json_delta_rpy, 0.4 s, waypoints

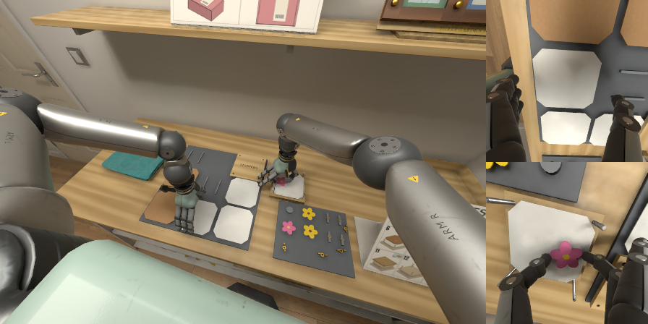R 619 12 43, 0 -5 -100, -38 93 -4, 48, tips 0 -34 145, 23 98 133, 0 31 147, -23 95 136. L 360 297 73, 0 0 -100, 100 7 0, 126, tips 0 81 142, 23 -80 143, 0 -80 144, -23 -79 143. Base. Head 19 49. Camera 130 28 690, 62 21 -75, 32 -95 0

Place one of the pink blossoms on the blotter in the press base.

{"right": {"position": {"x": -0.2, "y": 0.1, "z": 0.1}, "grip": 0.43, "thumb": {"thumb_x": 0.0, "thumb_y": -4.2, "thumb_z": 0.0}, "index": {"index_x": 0.0, "index_y": 0.5, "index_z": -0.3}, "middle": {"middle_x": 0.0, "middle_y": 4.3, "middle_z": 0.0}, "ring": {"ring_x": 0.0, "ring_y": 1.6, "ring_z": -0.6}}, "left": {"thumb": {"thumb_x": 0.0, "thumb_y": 0.1, "thumb_z": -0.3}, "index": {"index_x": 0.0, "index_y": 0.1, "index_z": 0.1}, "middle": {"middle_x": 0.0, "middle_y": 0.1, "middle_z": 0.1}, "ring": {"ring_x": 0.0, "ring_y": -0.3, "ring_z": -0.2}}, "base": {"forward": 0.1, "left": -0.1, "turn_left": 0.0}}
